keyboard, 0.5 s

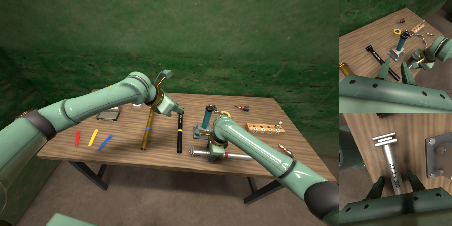R 195 576 309, -3 100 6, 9 -6 99, 61. L 34 355 387, 62 69 36, 50 0 -86, 30. Base. Camera 604, 0 70 71, 100 0 0

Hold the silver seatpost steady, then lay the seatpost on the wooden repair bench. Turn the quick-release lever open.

R> d33 r76 s30
